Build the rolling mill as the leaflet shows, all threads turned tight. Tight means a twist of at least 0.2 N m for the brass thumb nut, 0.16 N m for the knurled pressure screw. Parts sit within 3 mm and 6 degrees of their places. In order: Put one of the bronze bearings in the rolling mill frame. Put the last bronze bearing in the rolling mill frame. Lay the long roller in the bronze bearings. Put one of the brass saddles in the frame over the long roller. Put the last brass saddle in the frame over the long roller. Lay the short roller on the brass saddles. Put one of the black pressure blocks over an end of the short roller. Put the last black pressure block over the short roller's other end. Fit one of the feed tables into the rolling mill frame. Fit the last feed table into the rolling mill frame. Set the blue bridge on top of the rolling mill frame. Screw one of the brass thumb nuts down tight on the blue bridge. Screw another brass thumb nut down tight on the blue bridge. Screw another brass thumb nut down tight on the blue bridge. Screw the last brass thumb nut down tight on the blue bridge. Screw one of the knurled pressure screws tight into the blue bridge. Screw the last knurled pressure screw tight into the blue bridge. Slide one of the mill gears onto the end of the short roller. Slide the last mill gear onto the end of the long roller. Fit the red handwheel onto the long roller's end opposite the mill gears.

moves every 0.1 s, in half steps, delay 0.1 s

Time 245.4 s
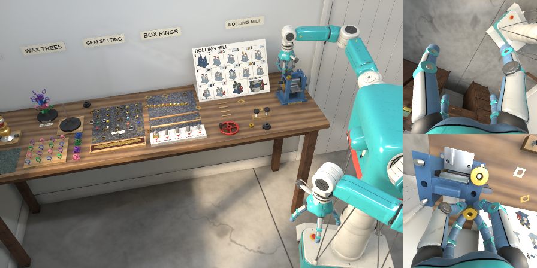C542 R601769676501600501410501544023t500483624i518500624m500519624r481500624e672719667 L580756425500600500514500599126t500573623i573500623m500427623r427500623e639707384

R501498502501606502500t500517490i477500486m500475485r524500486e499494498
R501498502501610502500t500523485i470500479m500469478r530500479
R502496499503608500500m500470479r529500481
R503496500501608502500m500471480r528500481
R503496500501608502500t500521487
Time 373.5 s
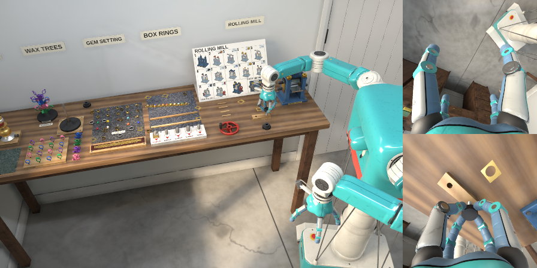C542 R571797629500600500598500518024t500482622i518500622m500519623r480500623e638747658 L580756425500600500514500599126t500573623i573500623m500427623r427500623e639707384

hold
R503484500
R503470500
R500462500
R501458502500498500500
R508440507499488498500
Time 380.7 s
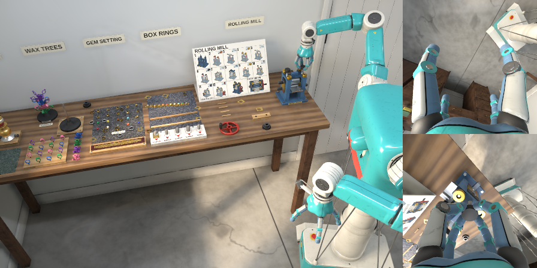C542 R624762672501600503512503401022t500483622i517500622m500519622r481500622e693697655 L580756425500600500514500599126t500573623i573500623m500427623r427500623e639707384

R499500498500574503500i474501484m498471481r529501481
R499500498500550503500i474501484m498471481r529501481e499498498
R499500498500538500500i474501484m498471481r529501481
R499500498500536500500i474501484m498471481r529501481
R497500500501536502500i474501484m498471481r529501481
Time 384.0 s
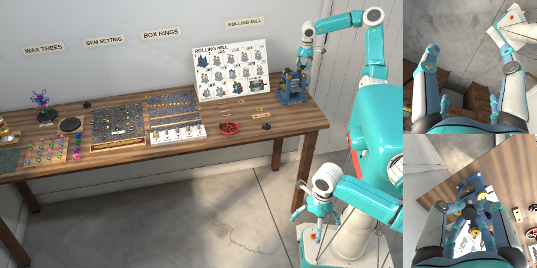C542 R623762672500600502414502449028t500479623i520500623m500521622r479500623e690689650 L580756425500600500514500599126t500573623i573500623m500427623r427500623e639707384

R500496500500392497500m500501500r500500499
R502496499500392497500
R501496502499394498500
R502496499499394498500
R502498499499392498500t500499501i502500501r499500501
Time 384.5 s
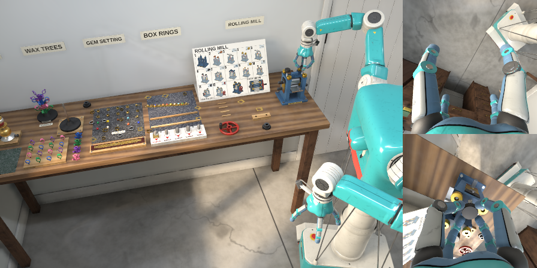C542 R623762672501600502496502400031t500478622i522500622m500523622r478500622e692696655 L580756425500600500514500599126t500573623i573500623m500427623r427500623e639707384

R502498499500392497500
R501498502502392499500t500498501m500501501r498500501
R500498500499392498500i502500500
R502498499499392498500
R500498500499392498500t500499500m500501500
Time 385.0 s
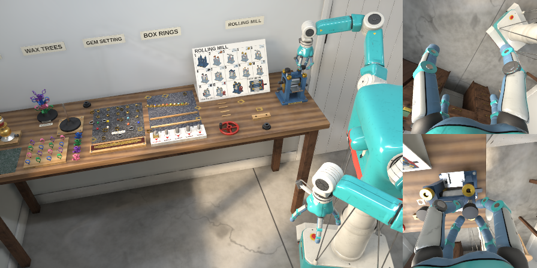C542 R623762672501600502582501443033t500477623i524500623m500524623r477500623e693699657 L580756425500600500514500599126t500573623i573500623m500427623r427500623e639707384

R500498500500392497500r499500501
R502498499500392497500
R502498499499394498500
R501498502499394498500
R501498502499394498500
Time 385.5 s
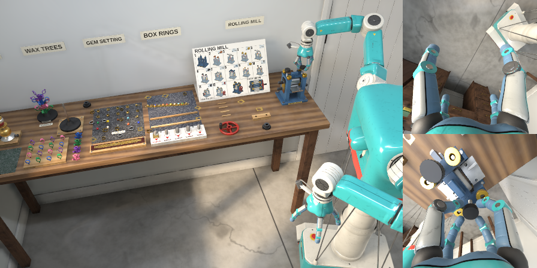C542 R623762672501600502592498539035t500476623i524500623m500524623r476500623e694702658 L580756425500600500514500599126t500573623i573500623m500427623r427500623e639707384

R502498499499392498500
R502498499499392498500
R500498500502392499500
R500498500502392499500
R502500499499392498500
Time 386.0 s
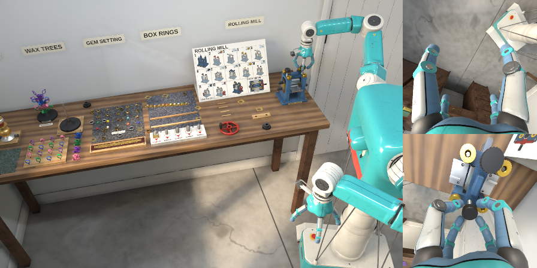C542 R623762672500600503517497599035t500476623i524500623m500524623r476500623e694703659 L580756425500600500514500599126t500573623i573500623m500427623r427500623e639707384

R503500500498392497500
R501500502500392497500
R500500500500394497500
R500500500499394498500
R500500500499420498500
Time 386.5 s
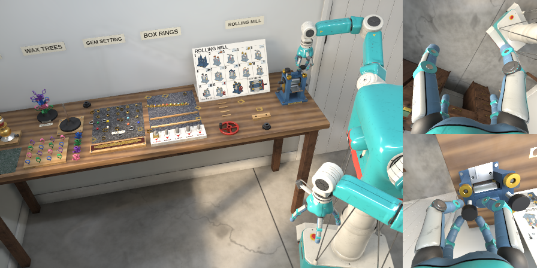C542 R623762672501600503426499567035t500476623i524500623m500524623r476500623e694704660 L580756425500600500514500599126t500573623i573500623m500427623r427500623e639707384

R502498499500462500500
hold
hold
R501498502500502500500m500499500r502500500
R501498502500504500500t500504500i496500500m500495500r506500500
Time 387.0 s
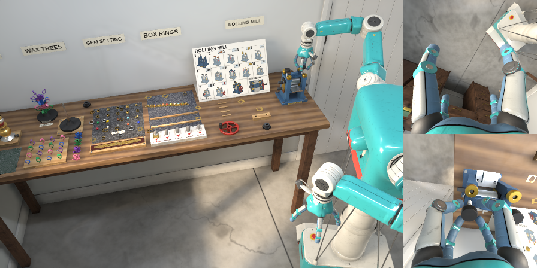C542 R623763672500600503411499546035t500476623i524500623m500524623r476500623e694704660 L580756425500600500514500599126t500573623i573500623m500427623r427500623e639707384

R500498500500510500500
R500498500500520500500t500504500i496500500m500495500r506500499
R500498500500532500500t500504500i495500500m500495500r501500499
R502498499501562502500t500499500m500495500
R502498499500590503500t500499500i495500500m500500499e503502500
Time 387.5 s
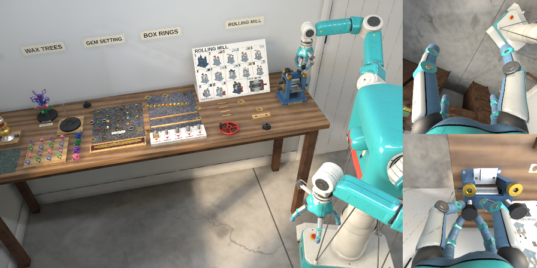C542 R623763672501600503422499563026t500479623i520500623m500519624r479500624e694704660 L580756425500600500514500599126t500573623i573500623m500427623r427500623e639707384

R502498499500602503500t500509496i490500495m500488494r514500494
R502498499500604503500t500516493i480500489m500478488r523500489
R503498500501606502500t500517492i479500487m500476487r525500487
R502496499501606502500t500515493
R502496499500604503500t500517491i477500486m500474485r527500485
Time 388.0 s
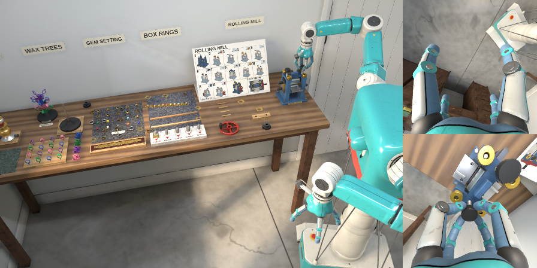C542 R623763672501600503506497600023t500482623i517500622m500518623r480500623e694704659 L580756425500600500514500599126t500573623i573500623m500427623r427500623e639707384

R502496499500604503500t500518490i474500484m500471482r529500483
R502496499501606502500t500520488i472500481m500469479r532500480
R502496499501606502500
R500496497500606503500
R500496497501606504500
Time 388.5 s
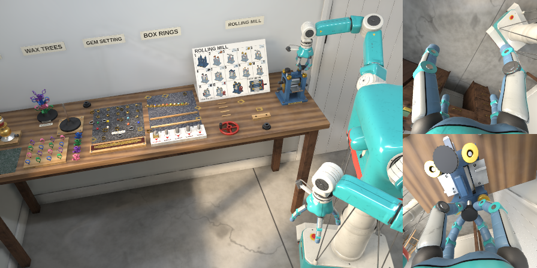C542 R623763672501600502586498551023t500482622i517500622m500518623r481500623e694702659 L580756425500600500514500599126t500573623i573500623m500427623r427500623e639707384

R500496497502606503500
R500496497501604502500
R500496497500604503500e500498500
R500496497500606503500
R499496498501606502500
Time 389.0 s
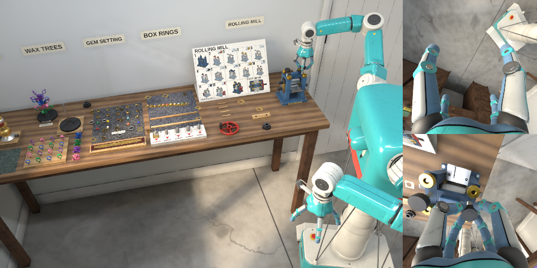C542 R624763672501600502590500456023t500482622i517500622m500518623r481500623e694700658 L580756425500600500514500599126t500573623i573500623m500427623r427500623e639707384

R499496498501604502500
R499496498502604503500
R499494498502606503500
R499494498501606502500
R499494498500604503500
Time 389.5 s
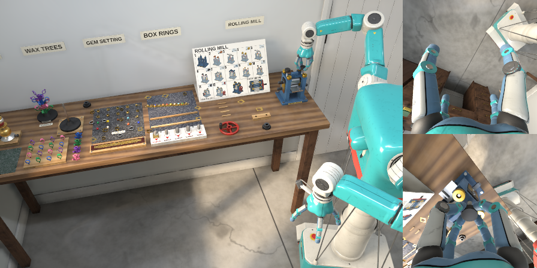C542 R624763672501600502514502401023t500482622i517500622m500518623r481500623e693698656 L580756425500600500514500599126t500573623i573500623m500427623r427500623e639707384

R499494498502604503500
R497494500502606503500
R498494501501606502500
R498494501500606503500
R498494501501604502500i472501482m501470480r531501480
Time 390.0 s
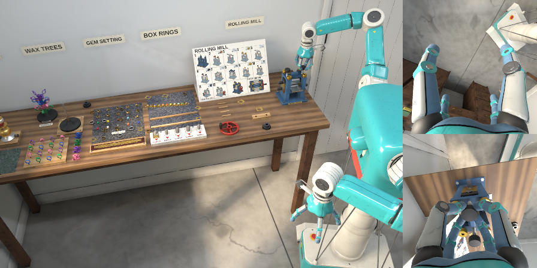C542 R624763672501600502426502433023t500482622i517500622m500518622r481500623e691693653 L580756425500600500514500599126t500573623i573500623m500427623r427500623e639707384

R498494501501598502500
R498494501501562502500i472501482m501470480r531501480
R498494501501522502500t500519489i475501484m501472482r529501482
R500494503501504502500t500521488i472501482m501470480r531501480
Ri472501482m501470480r531501480
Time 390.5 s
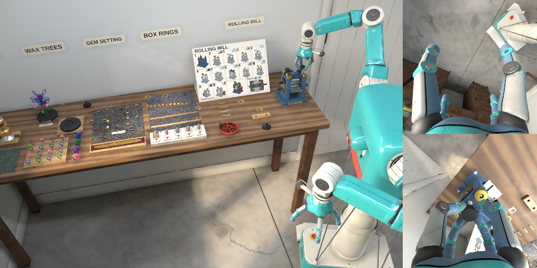C542 R624763672501600502401501484023t500482622i517500622m500518623r481500623e689688649 L580756425500600500514500599126t500573623i573500623m500427623r427500623e639707384

Ri472501482m502470480r531501480
Rt500516491i478501487m501476486r525501486
R498494501500492500500t500506498i492500497m500491497r509500497
R498492501500480500500t500499500i501500500m500501500r499500500
R501492502502446499500t500498500i502500500m500502500r498500500
R501492502502412499500t500497499i503500499m500503499r497500499
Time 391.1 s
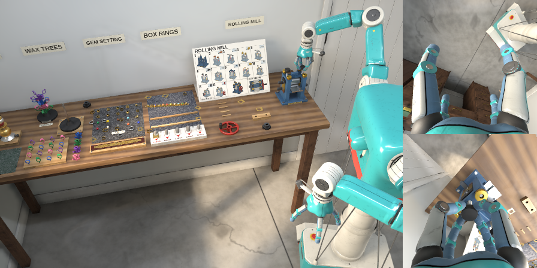C542 R623763672501600502402501478025t500480623i519500623m500519623r480500624e689689649 L580756425500600500514500599126t500573623i573500623m500427623r427500623e639707384

R500496500500396497500
R500498500499392498500m500502500r498500500
R503496500499392498500t500501500
R503496500500392497500t500501500
R502496499500394497500i501500500m500501500
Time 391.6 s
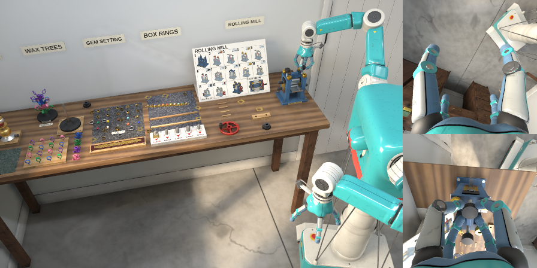C542 R623762672500600502458502409031t500477622i522500622m500522623r477500623e692694654 L580756425500600500514500599126t500573623i573500623m500427623r427500623e639707384

R500498500500394497500t500499501i502500501m500502500r499500500
R500498500500392497500t500498501
R502498499499392498500
R502498499499392498500
R502498499500392497500i501500500
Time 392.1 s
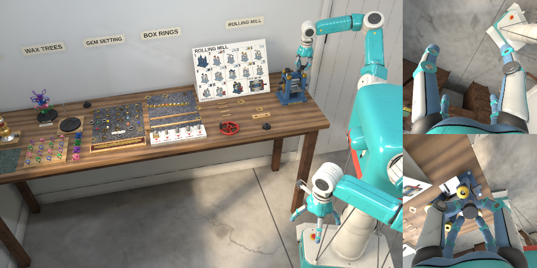C542 R623762672501600502554502416033t500477623i523500623m500524623r476500623e693698656 L580756425500600500514500599126t500573623i573500623m500427623r427500623e639707384

R500498500500394497500
R500498500499394498500
R503498500499392498500
R503496500499392498500
R500496500500392497500
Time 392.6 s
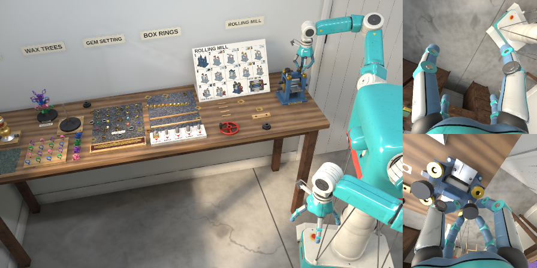C542 R623762672501600502600499500034t500477623i524500623m500524623r476500623e694701658 L580756425500600500514500599126t500573623i573500623m500427623r427500623e639707384

R500498500502392499500
R502498499499394498500
R502498499499394498500
R500498500499392498500
R500498500500392497500
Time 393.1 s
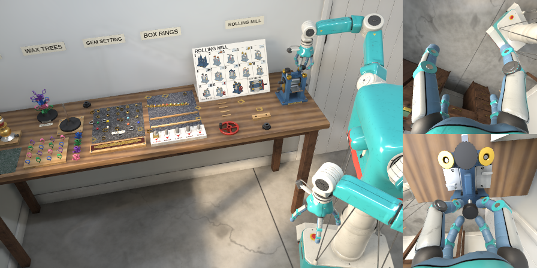C542 R623762672500600503554498584034t500477623i524500623m500524623r476500623e694702659 L580756425500600500514500599126t500573623i573500623m500427623r427500623e639707384

R501498502500394497500
R501500502499392498500
R500500500499392498500e501512504
R502500499499392498500
R502500499500394497500
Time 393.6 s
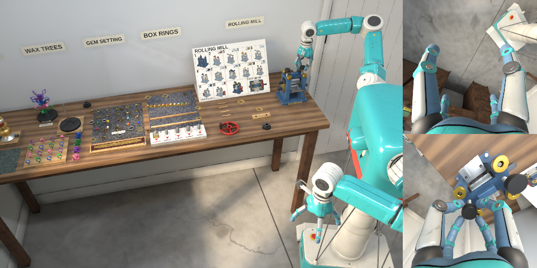C542 R623762672500600502458498591034t500477623i524500623m500524623r476500623e694704660 L580756425500600500514500599126t500573623i573500623m500427623r427500623e639707384

R503500500500400497500
R502500499499436498500
R500498500
hold
hold
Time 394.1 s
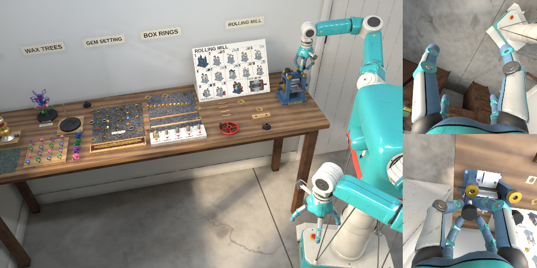C542 R623763672501600502410500544034t500477623i524500623m500524623r476500623e694705660 L580756425500600500514500599126t500573623i573500623m500427623r427500623e639708384

R502498499500504500500t500504500i496500500m500497500r504500500
R503498500501510502500t500505500i495500500m500496500r505500500
R501498502501520502500t500505500
R500498500500532500500t500501500i495500500m500496500r505500500
R500498500500562500500i495500500m500496500r501500500
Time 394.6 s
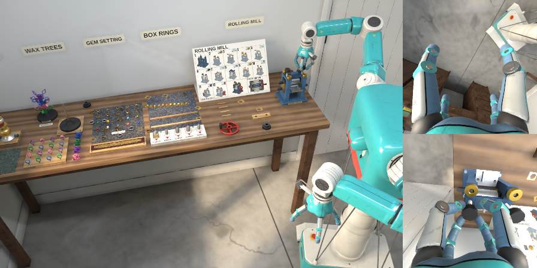C542 R624763672500600503414499551028t500480624i520500623m500521623r479500623e695705660 L580756425500600500514500599126t500573623i573500623m500427623r427500623e639708384

R500498500500590503500i499500500m500498501
R502498499500602503500t500510495i489500494m500490495r513500494
R502498499501604502500t500517492i480500488m500480489r523500488
R500498500501606502500t500517491i478500487m500478487r525500486
R500496500501606502500t500516492i479500488
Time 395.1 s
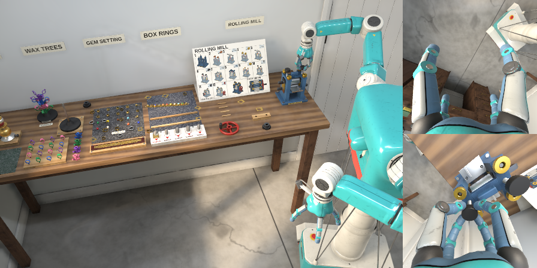C542 R623763672501600502475498597024t500482623i518500623m500519623r481500623e694704659 L580756425500600500514500599126t500573623i573500623m500427623r427500623e639708384

R502496499500606503500r523500487
R502496499501606504500e503498500
R502496499501606502500
R502496499501604502500
R502496499501606502500t500517491i476500486m500476485r526500485
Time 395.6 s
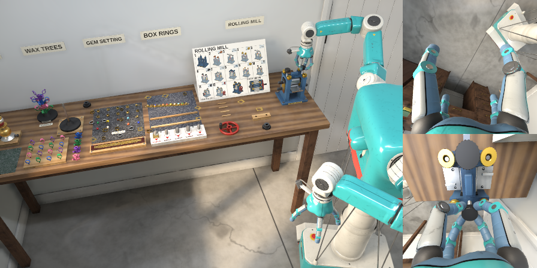C542 R623763672501600502567498574023t500482623i518500622m500519623r481500623e694703659 L580756425500600500514500599126t500573623i573500623m500427623r427500623e639707384

R502496499500606503500t500515493i479500489m500479488r523500488
R502496499501606504500t500516492i478500488m500477487r524500487
R500496497502604503500t500515492i479500488m500479488r523500487
R500496497501604502500r522500488
R499496498500606503500t500517491i476500486m499476486r525500486
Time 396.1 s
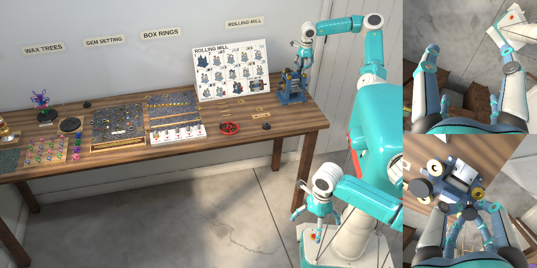C542 R623763672500600503599500486023t500482623i518500623m500518622r481500623e694701658 L580756425500600500514500599126t500573623i573500623m500427623r427500623e639707384

R499496498500606503500t500519489i473500483m500473483r528500483
R499496498501606502500t500521488i471500481m500471481r530500481
R499496498501606502500
R499496498501606502500
R499494498500606503500
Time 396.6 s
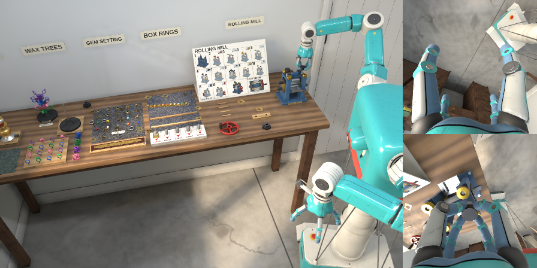C542 R624763672501600503543502410023t500482623i518500622m500518622r482500623e693699657 L580756425500600500514500599126t500573623i573500623m500427623r427500623e639707384

R499494498500606503500
R499494498502604503500e497490492
R499494498502604503500
R500494500500606503500
R498494501500606503500
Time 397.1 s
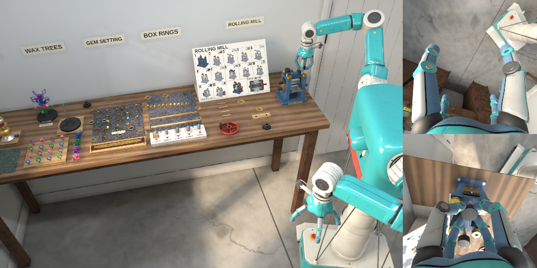C542 R624763672501600503449503414023t500482623i518500622m500518622r482500623e692695654 L580756425500600500514500599126t500573623i573500623m500427623r427500623e639707384

R498494501501606502500t500519490i474500484m499474484r527500484
R500494500501598502500t500516492i478500487m499478487r523500487
R498494501501562502500t500518490i475500485m499475485r526500484
Rt500520488i472500482m499472482r529500481
R500494500501504502500t500518490i475500485m499475485r526500484
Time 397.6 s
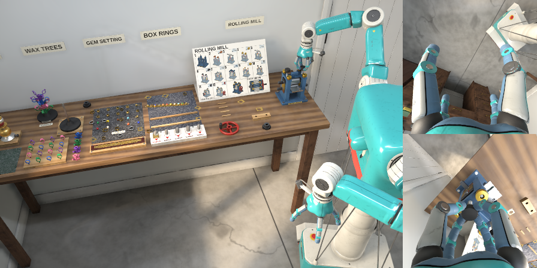C542 R624763672501600502402502482023t500482623i518500623m500518622r481500623e689690650 L580756425500600500514500599126t500573623i573500623m500427623r427500623e639707384

Rt500520488i472500482m499473482r529500481
Rt500521488i471500481m499471481r530500480
Rt500516492i477500487m499477487r524500487
R498494501500492500500t500506498i492500497m500492497r509500497
R498492501500482500500t500499500i501500500m500501500r499500500
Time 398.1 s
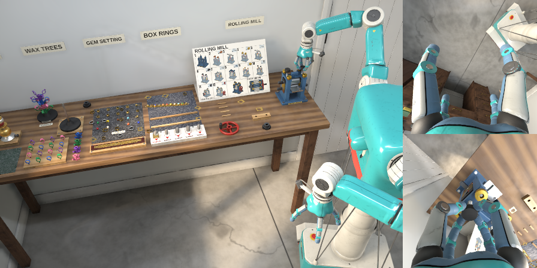C542 R624763672501600503401501484023t500482623i518500623m500518622r481500623e689690650 L580756425500600500514500599126t500573623i573500623m500427623r427500623e639707384

R500492500500448500500t500498500i502500500m500502500r498500500
R500494500500414500500t500497499i503500499m500503499r497500499
R501496502499398498500
R501496502500396497500m500502500
R502496499500396497500i501500500
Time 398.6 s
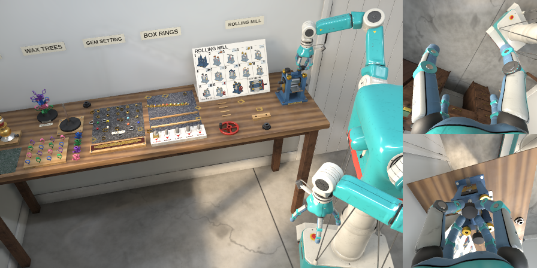C542 R623762672500600502432502427030t500478623i521500622m500521622r478500623e691693653 L580756425500600500514500599126t500573623i573500623m500427623r427500623e639707384

R502496499500396497500
R502498499500396497500
R502498499499396498500t500499500i501500500r499500500
R502498499499398498500i501500501m500501501
R501498502500398497500
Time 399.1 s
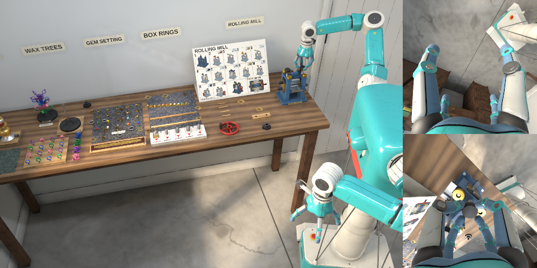C542 R623762672500600502521502402031t500477623i522500622m500522622r477500623e693698656 L580756425500600500514500599126t500573623i573500623m500427623r427500623e639707384

R500498500500396497500t500499501i501500501m500501501
R500498500499396498500
R502498499499396498500
R503498500500396497500
R502498499500396497500
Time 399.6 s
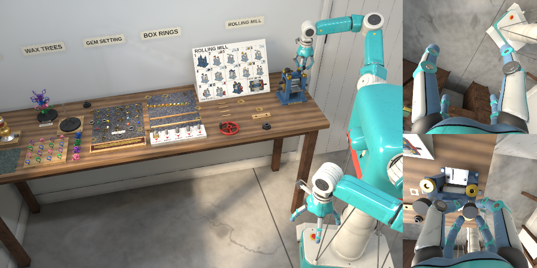C542 R623762672501600502592500462034t500476623i523500623m500523623r477500623e694700658 L580756425500600500514500599126t500573623i573500623m500427623r427500623e639707384

R500498500499396498500
R500498500499396498500
R501498502500396500500
R503500500499396498500
R502500499499396498500
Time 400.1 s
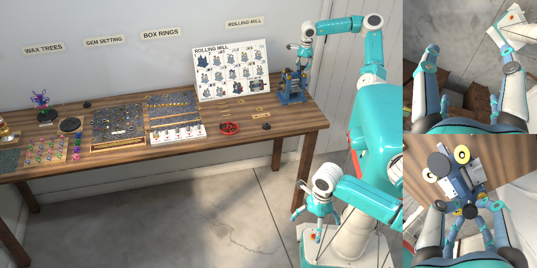C542 R623762672500600503584498555034t500476624i523500623m500523623r477500623e694702658 L580756425500600500514500599126t500573623i573500623m500427623r427500623e639707384

R500502500499396498500
R500502500500404497500
R502498499502440499500
R502498499500478500500
hold
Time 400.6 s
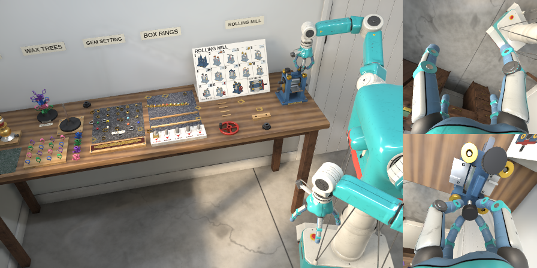C542 R623763672501600503524497597034t500476624i523500623m500523623r477500623e694703659 L580756425500600500514500599126t500573623i573500623m500427623r427500623e639707384

hold
R501498502500504500500t500505500i495500500m500495500r503500501
R500496500500510500500t500506500i494500500m500494500r504500501
R502496499500520500500t500506500i494500500m500494500
R502498499500534500500t500506500i494500500m500499500r506500500
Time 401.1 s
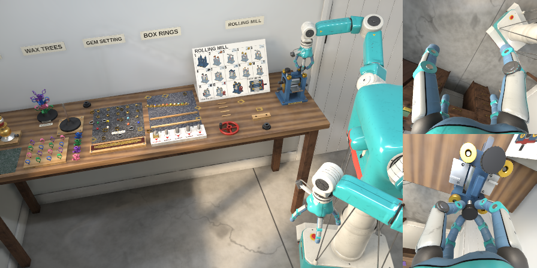C542 R623763672501600503528497596027t500480624i520500624m500521624r479500624e694703659 L580756425500600500514500599126t500573623i573500623m500427623r427500623e639707384

R502498499501562502500t500502499i497500499m500496499r503500499e501502502
R501498502500590503500t500513493i481500490m500480490r518500491
R501500502500602503500t500523485i467500476m500465476r532500478
R503498500501606502500t500529478i460500465m500458464r539500467
R502496499501606502500t500524484i466500475m500465474r533500476
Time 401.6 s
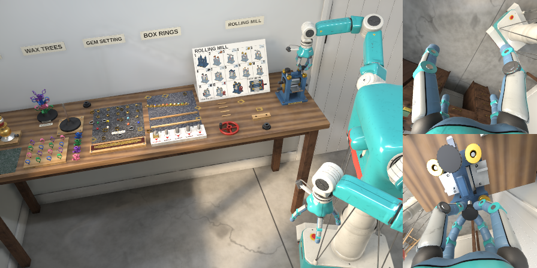C542 R623763672501600502584498554022t500483623i517500623m500519623r482500623e694703659 L580756425500600500514500599126t500573623i573500623m500427623r427500623e639707384

R502496499501606502500t500522487i468500478m500467478r530500480
R502496499500606503500t500520487i469500479m500468478r529500481
R502496499500602503500t500522487i468500478m500467477r530500480
R502496499501584502500t500524484i465500474m500464473r533500476
R502496499501564502500t500527481i462500469m500461469r536500472
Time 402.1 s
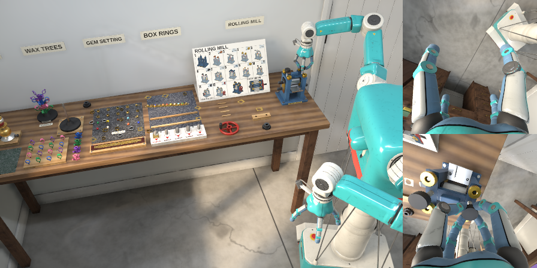C542 R623763672501600502593500462022t500483623i517500623m500519623r482500622e694701658 L580756425500600500514500599126t500573623i573500623m500427623r427500623e639707384

R500496497501556502500t500526483i463500471m500462471r535500474
R500496497501554502500t500520488i470500480m500469480r528500482
R500496497500552503500t500522487i468500478m500467478r530500480
R500496497500552503500t500524484i465500473m500464473r533500476
R500496497501554502500t500527481i462500469m500461469r536500472
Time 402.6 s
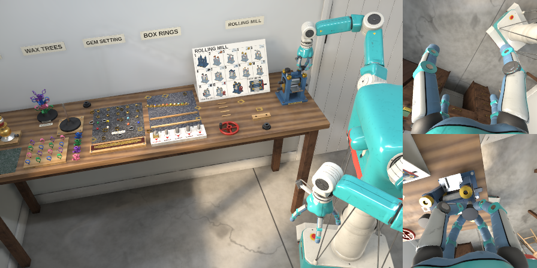C542 R623763672501600502562502422022t500483623i517500623m500519623r482500622e693700657 L580756425500600500514500599126t500573623i573500623m500427623r427500623e639707384

R500496497501552502500t500528480i461500467m500460467r537500470
R500496497500540500500e500502500
R502498499500496500500
hold
hold
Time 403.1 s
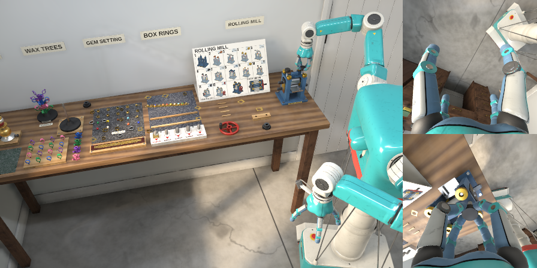C542 R624763672501600503543502410022t500483623i517500623m500518623r482500622e693699657 L580756425500600500514500599126t500573623i573500623m500427623r427500623e639707384

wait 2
R502496499t500524484i465501474m501464474r533501476
R502494499t500511495i483500492m500483492r516500493
Rt500499500i501500500m500500501r500500501
R502490499t500498500i502500500m500502500r498500500
R502470499t500497499i502500499m500503499r498500499
R499444498t500497499i503500499m500503499r497500499
